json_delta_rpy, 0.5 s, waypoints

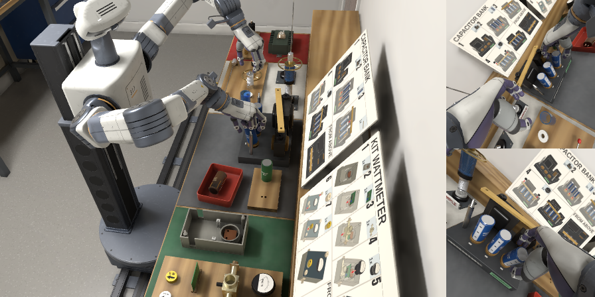R 511 -37 107, 17 4 -98, 97 14 18, 50, tips 15 14 124, 24 79 125, 6 80 125, -10 41 66, -22 39 60. L 479 193 199, 0 0 -100, -85 53 0, 50, tips 15 -14 124, 23 -79 125, 6 -79 125, -10 -41 66, -21 -39 60. Base. Camera 673 -1024 986, -18 70 -69, 98 19 -7

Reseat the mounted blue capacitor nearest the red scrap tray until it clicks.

{"right": {"position": {"x": 0.5, "y": 0.1, "z": -1.0}, "grip": 0.42, "thumb": {"thumb_x": 0.0, "thumb_y": 5.0, "thumb_z": 0.0}, "index": {"index_x": 0.0, "index_y": -5.0, "index_z": 0.0}, "middle": {"middle_x": 0.0, "middle_y": -5.0, "middle_z": 0.0}, "ring": {"ring_x": -0.1, "ring_y": -0.3, "ring_z": -0.5}, "little": {"little_x": 0.2, "little_y": 0.1, "little_z": 0.0}}, "left": {"position": {"x": 0.0, "y": 0.1, "z": 0.0}, "thumb": {"thumb_x": 0.0, "thumb_y": 0.4, "thumb_z": 0.1}, "index": {"index_x": 0.3, "index_y": -0.3, "index_z": 0.2}, "middle": {"middle_x": -0.1, "middle_y": 0.7, "middle_z": 0.1}, "ring": {"ring_x": 0.0, "ring_y": 0.1, "ring_z": -0.8}, "little": {"little_x": -0.7, "little_y": 0.1, "little_z": -0.5}}}
